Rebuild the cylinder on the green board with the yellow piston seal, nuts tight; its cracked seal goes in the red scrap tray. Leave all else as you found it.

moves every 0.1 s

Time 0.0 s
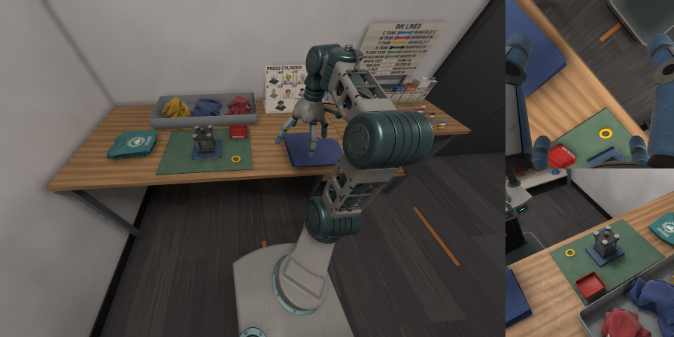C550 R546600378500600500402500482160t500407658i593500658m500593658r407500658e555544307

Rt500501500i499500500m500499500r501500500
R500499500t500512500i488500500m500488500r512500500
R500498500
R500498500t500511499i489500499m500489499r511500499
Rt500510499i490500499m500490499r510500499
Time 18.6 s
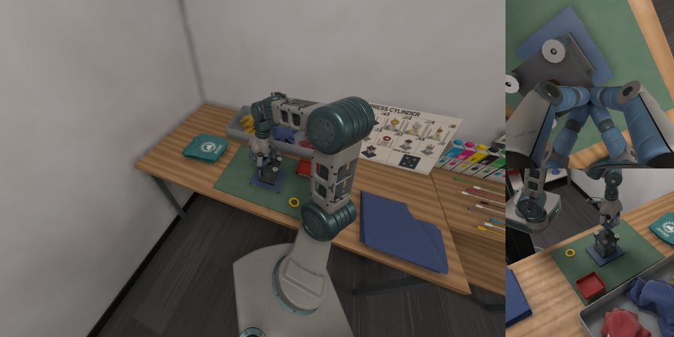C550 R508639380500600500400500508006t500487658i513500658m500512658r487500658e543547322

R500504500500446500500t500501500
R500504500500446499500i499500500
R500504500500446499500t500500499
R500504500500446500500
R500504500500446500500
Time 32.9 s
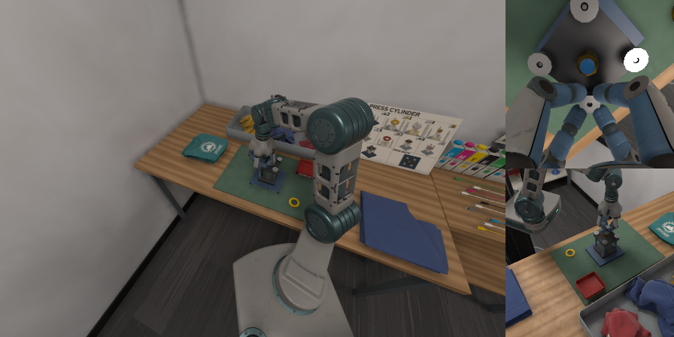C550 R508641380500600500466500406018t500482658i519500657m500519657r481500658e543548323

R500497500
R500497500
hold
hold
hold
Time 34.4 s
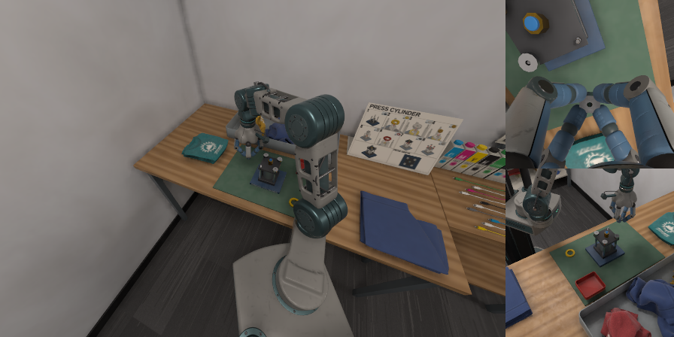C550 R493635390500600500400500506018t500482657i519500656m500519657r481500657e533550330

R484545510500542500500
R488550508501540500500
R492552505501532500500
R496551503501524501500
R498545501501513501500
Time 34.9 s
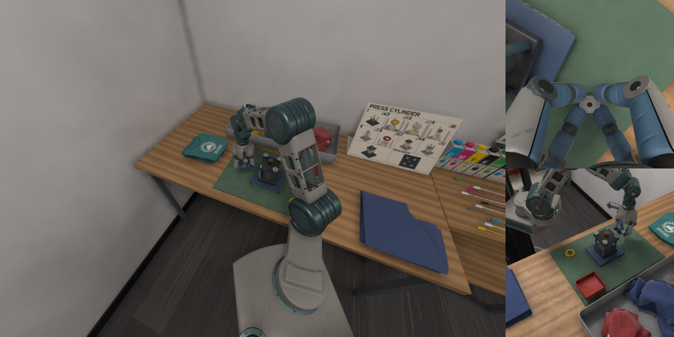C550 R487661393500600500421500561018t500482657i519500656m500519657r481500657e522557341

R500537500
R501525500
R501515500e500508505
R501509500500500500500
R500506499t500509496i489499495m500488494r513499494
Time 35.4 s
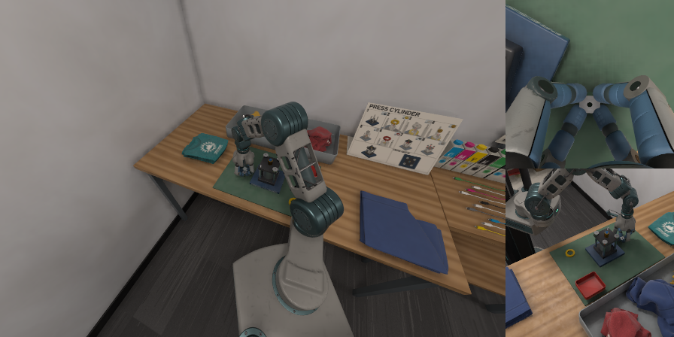C550 R487672393500600500422500562018t500482658i519500656m500519657r481500657e519562345

R500504500
hold
Rm500487494
R500500500
hold
Rt500504498i494500497m500493497r507500497
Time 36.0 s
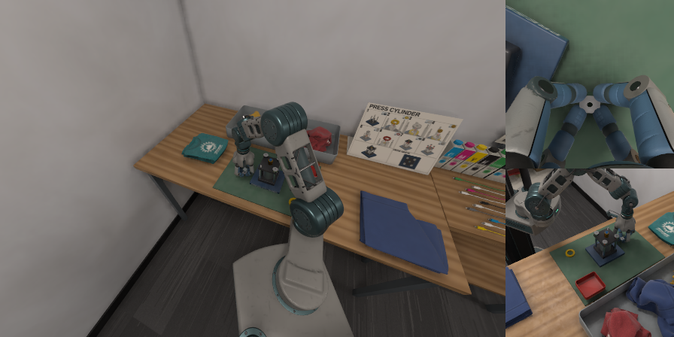C550 R487672393500600500422500562019t500482658i519500657m500519657r481500658e519563346

Rt500501500i501500500m500500499r501500500
Rt500498500i502500500m500502500r498500500
Rt500496500i504500500m500504500r496500500
Rt500493499i506500500m500506500r494500499
Ri506500500
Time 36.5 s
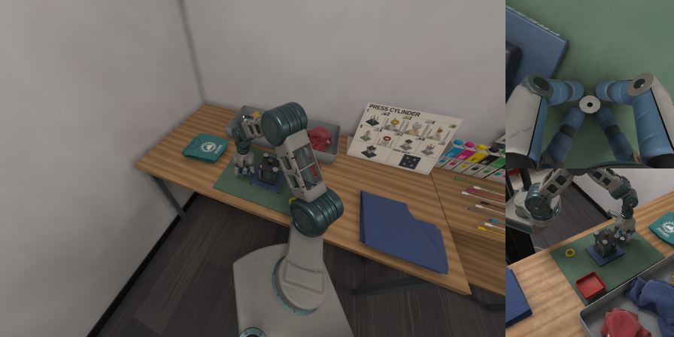C550 R487672393500600500422500562030t500476657i524500657m500524657r476500658e519563346

Rt500497500i503500501m500503500
hold
R500495500
R500487500
R500482500
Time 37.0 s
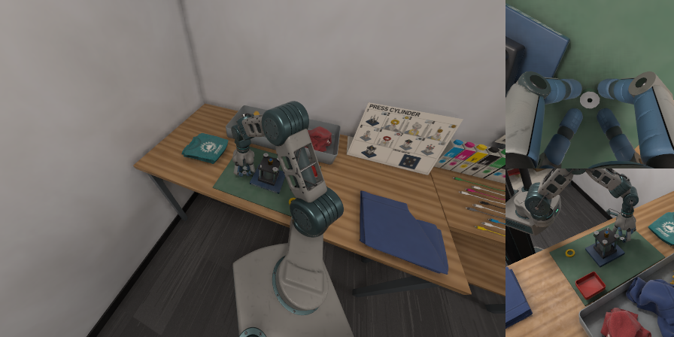C550 R487669393500600500422500562033t500474658i526500658m500526657r474500657e520562345

R500482500
R500487500
R500493500
hold
hold
hold
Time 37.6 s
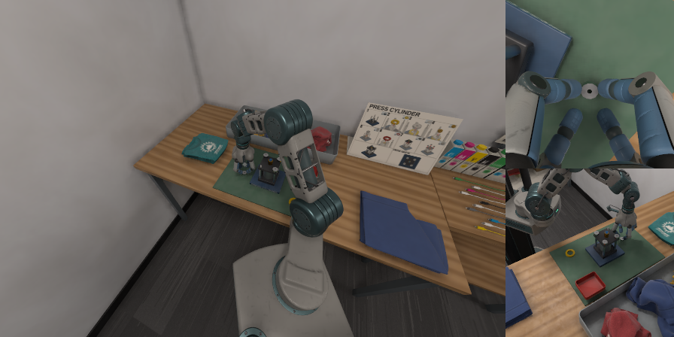C550 R487664393500600500422500562033t500474658i526500658m500526657r474500657e521559343

R501496500t500512500i487500499m500488500r511500500
R501491500
R501483500t500511500i488500500m500488500r512500500
R501476500500503500500i495500500m500494500r505500500
R503471499500519500500t500502499i499500499m500498499r501500499
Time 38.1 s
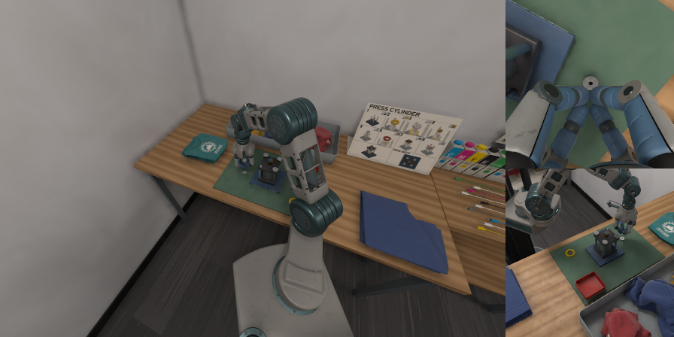C550 R488656393500600500425500566008t500487658i513500658m500513658r486500657e523557340

R505468499500536500500t500501500i499500500m500499500r502500500
R507467499500545500500
R508467500499549500500
R509467499499550500500
R510468499500550500500
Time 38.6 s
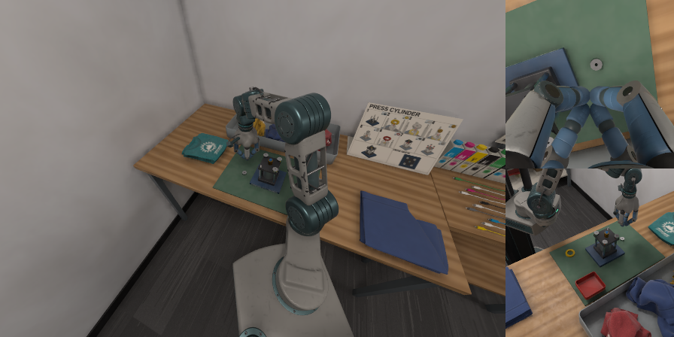C550 R492638393500600500501500600007t500487658i513500658m500513658r487500658e527551334

R514471499500550500500
R520475498499550500500e512494490
R526482498499550500500e515495490
R531488498500550500500
R533492497500551500500
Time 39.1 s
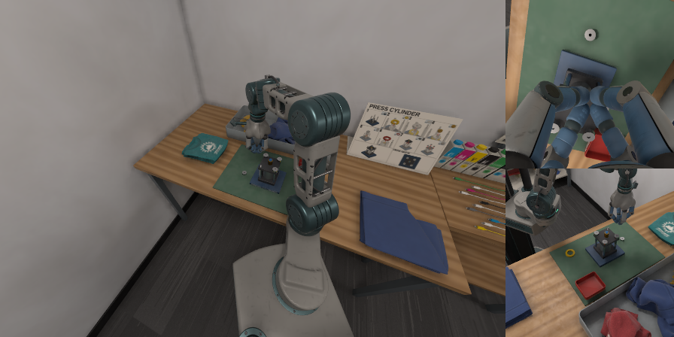C550 R505628392500600501581500559007t500487658i513500658m500513658r487500658e533547328

R533494497500551500500
R534494497499550500500
R534494497499550500500
R533494497500550500500
R532494497500550499500
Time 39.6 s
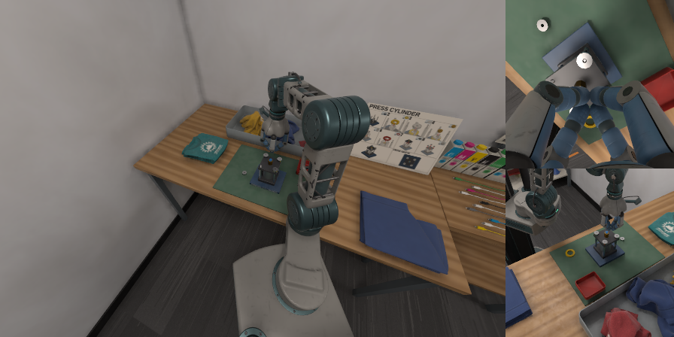C550 R523624390499600501595501470007t500487658i513500658m500513658r487500658e539545321

R529494498499550499500e507499493
R524495498500546500500
R515497499500529500500
R505499499500511500500
hold
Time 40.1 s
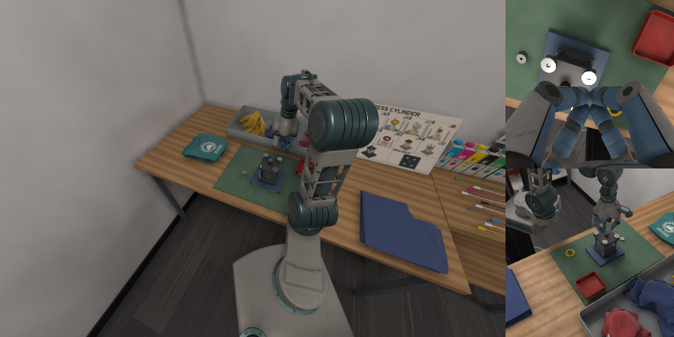C550 R531623389499600500566501425007t500487658i513500658m500513658r487500658e541544319

hold
hold
R499513501
R499525502
R499530501
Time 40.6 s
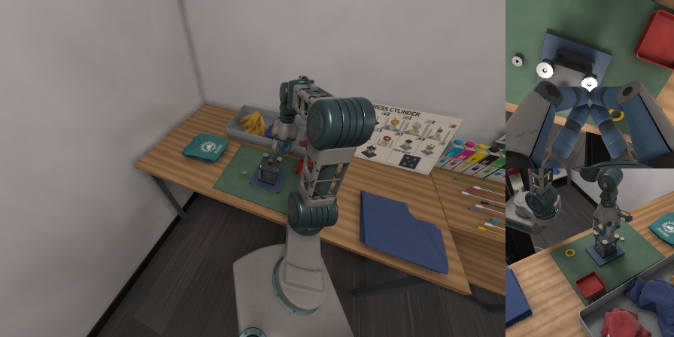C550 R531630390500600500567500425007t500487658i513500658m500513658r487500658e540545320

R500528500500500499500
R500521500
R500514500500500500500
R500510500
R501508500500496500500
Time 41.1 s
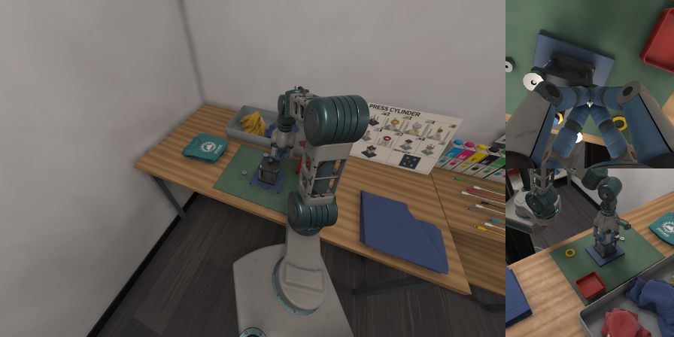C550 R531639390500600500567500426007t500487658i513500658m500513658r487500658e540546324

R500505500500478500500
R500504500500459500500
R500504500500449500500
R500504500500447500500m500499500
R501504500500446500500
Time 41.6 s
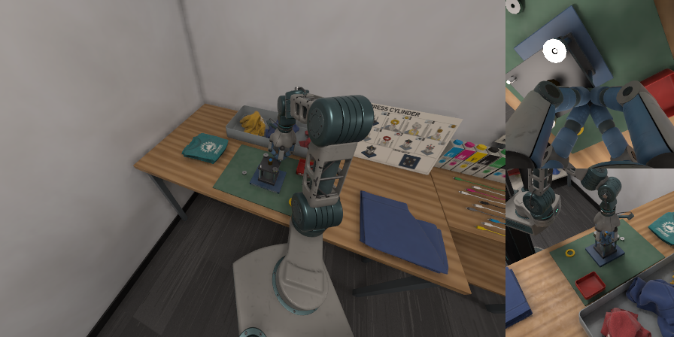C550 R531639390500600500600500495007t500487658i513500658m500513658r487500658e542546324

R501504500499446500500i499500499m500499499e510502502
R501504500499447500500t500500499r501500500e510502503
R501504500500447500500
R501504500500447500500
R501503500500447500500m500499500
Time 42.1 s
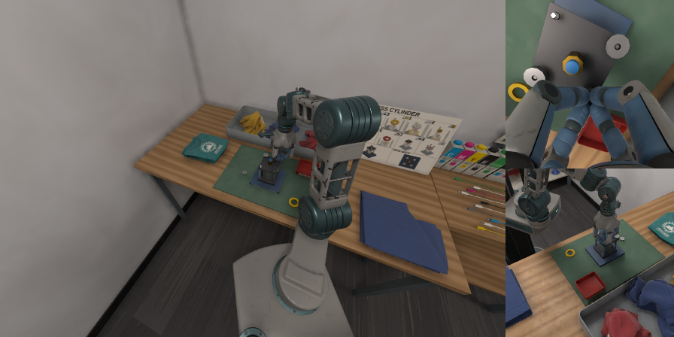C550 R531639390500600500560500580007t500487657i513500657m500513657r488500657e546547325

R501503501499446500500i498500499m500498499r502500499
R501503501500446500500t500504498i493500496m500493496r507500496
R501503500500447500500t500508496i487500493m500488493r512500493
R501503500500447500500t500510495i484500491m500484491r516500491
R500503500499446499500t500510494i483500490m500484491r517500490
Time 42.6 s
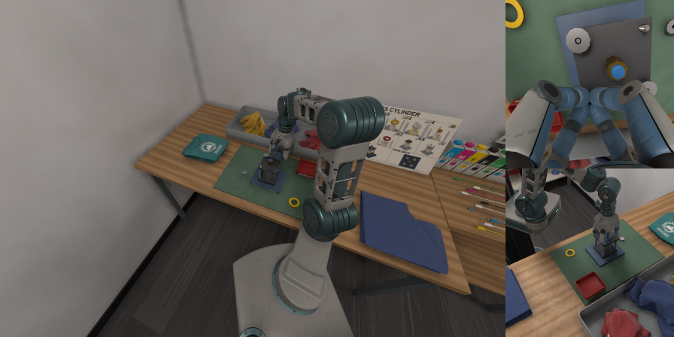C550 R531639390500600500467500595004t500488656i512500657m500511656r489500656e548547325

R500503500500446499500
R500503500500447500500
R501503500500447500500
R501503500499446499500
R501503500500446499500
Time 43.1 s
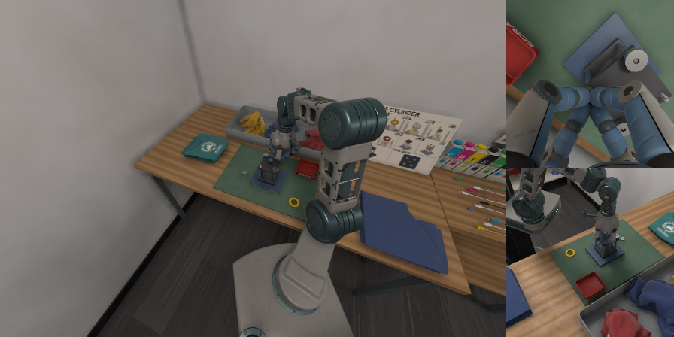C550 R531639390500600500403500525004t500488656i512500656m500511656r489500656e550548325

R501503500500447500500
R501503500500447500500
R501503500500447499500e505504501
R501503500500447499500
R501503500500447500500
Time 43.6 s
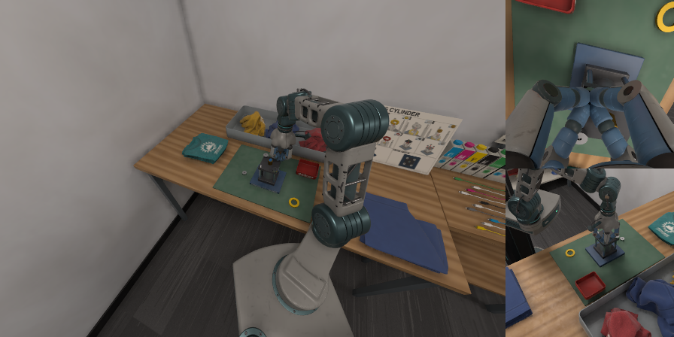C550 R531639390500600500424500434004t500488656i512500656m500511656r489500656e552549326

R501503500500450500500
R501503500500468500500
R501503500500488500500
hold
hold
R501498500
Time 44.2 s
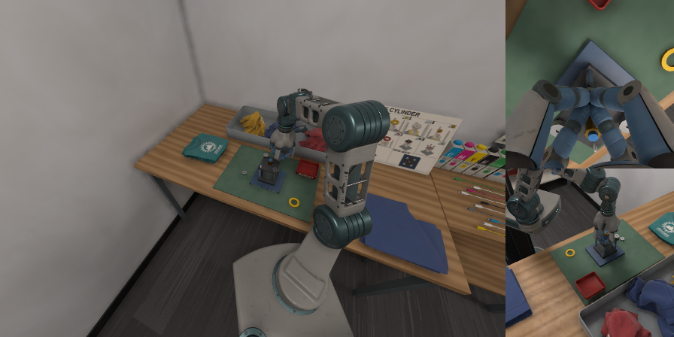C550 R531639390500600500454500411004t500488656i512500656m500511656r489500656e552550325

R501493500500503499500
R501492500500521500500
R501492500501541500500
R500498500500551500500t500508496
R499501501500553500500
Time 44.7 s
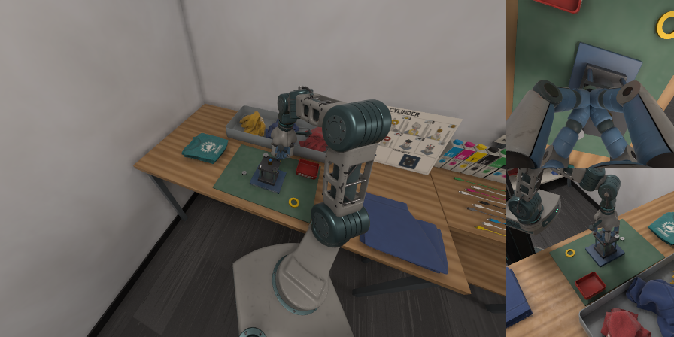C550 R531637390500600500417500444001t500490655i510500656m500510656r490500656e552549325

R499500500500553500500t500497501i500500501m500499500r501500500
R500499499500553500500t500502499i494500497m500493497r507500497
R500500500500553500500t500507496i487500492m500486492r514500492
R500501500499553500500t500509495i484500490m500484490r516500490
R500500500500553500500t500503499i493500496m500492496r508500496e500501501
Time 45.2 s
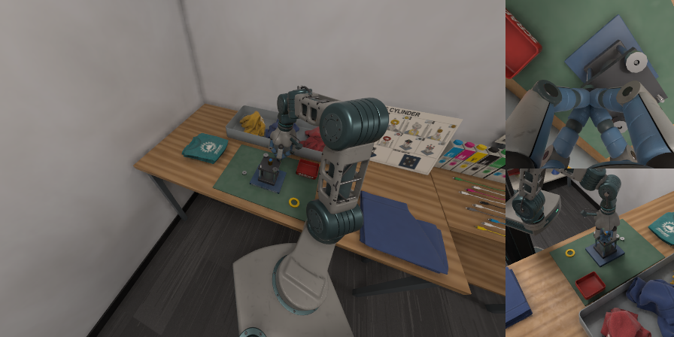C550 R531637390500600500407500538002t500489655i510500656m500510656r490500656e550548324

R500500500500552500500t500499501i499500500m500498499r502500499
R501500500500552500500m500499499r501500499
R500500501500553500500
R500500500500553500500
R500500499500553501500
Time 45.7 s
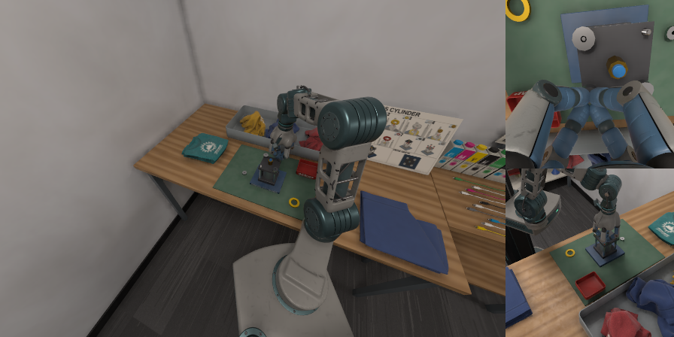C550 R531637390501600500479500598005t500488656i512500657m500512657r488500657e549547324

R500500500500553501500m500497499
R500500500500553500500r503500499
R500500500500552500500m500496499r504500499
R500500500500552500500r503500499
R500500500500553500500i497500498r504500498
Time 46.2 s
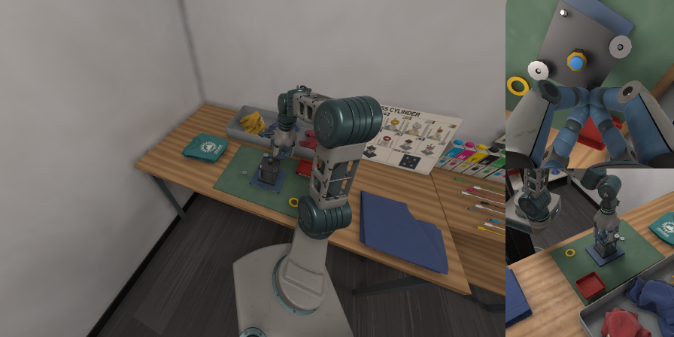C550 R531637390500600500569500572005t500488656i512500657m500512657r488500657e546546324

R500500500500553500500t500499500i498500499m500498499r502500499
R500500500500553500500t500501499i496500498m500496498r504500498e497499500
R500500500500553500500
R500500500500553500500
R499500500500552500500t500501500
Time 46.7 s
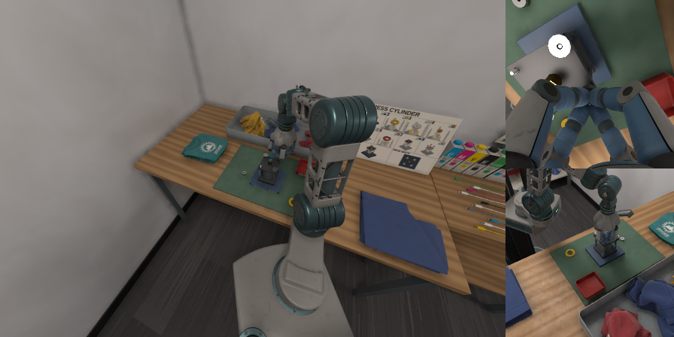C550 R531637390500600500598500482005t500487656i511500657m500511657r489500657e543546324

R500500500500552500500
R501501500500549500500
R500505500500531500500
R499509500500508499500
R500507500500480499500
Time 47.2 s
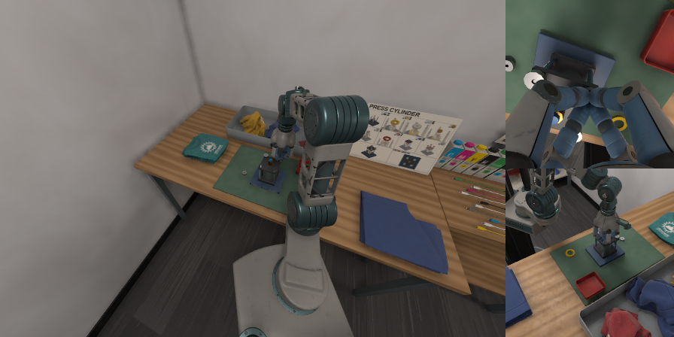C550 R531639390500600500568500427005t500487656i511500657m500511657r489500657e539546324

R500505500500459500500
R501505500500448500500e511502502
R501505500500446500500
R501505500500446500500
R500505500499446500500
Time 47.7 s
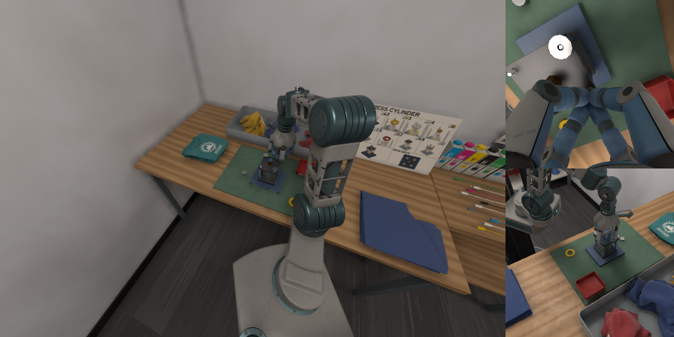C550 R531639390500600501600500494005t500487656i511500657m500511657r489500656e543546324

R501505500499446500500
R501505500499446500500i497500499m500497499r503500499
R501505500500446500500
R501505500499446500500
R501505500499446500500
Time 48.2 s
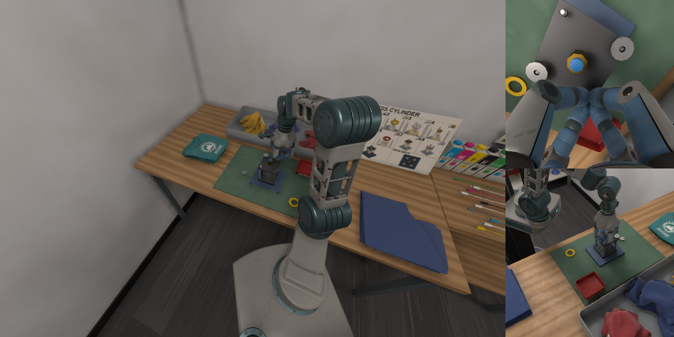C550 R531639390500600501553499585005t500487656i511500657m500511657r489500656e546547325

R501505500499446500500
R501505500499446500500r502500499
R500505500499446500500
R500505500500446500500m500498499
R500505500500446500500e507504502
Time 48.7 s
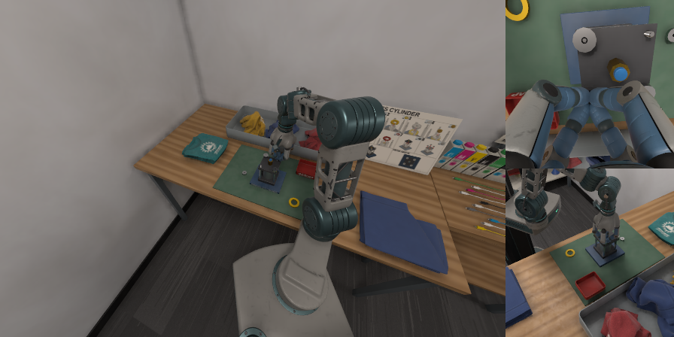C550 R531639390500600501459499591005t500487656i511500657m500511657r489500656e548547325

R500505500499446499500
R501505500499446499500
R500505500500446500500
R500505500500446500500
R500505500500446499500
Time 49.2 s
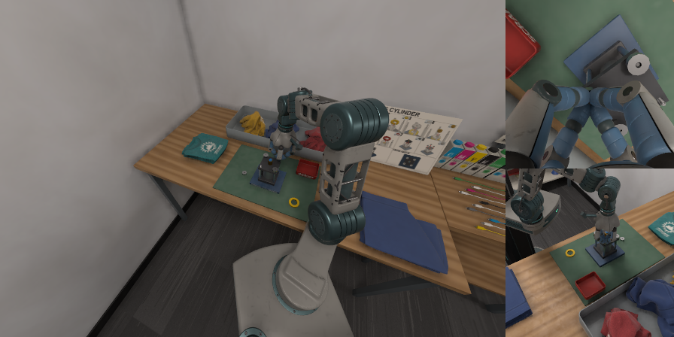C550 R531638390499600500404499527005t500487656i511500656m500511656r489500656e551548325

R500505500500446499500
R500505500500445500500
R500505500499445500500m500498499
R500505500500446499500
R500505500500450500500
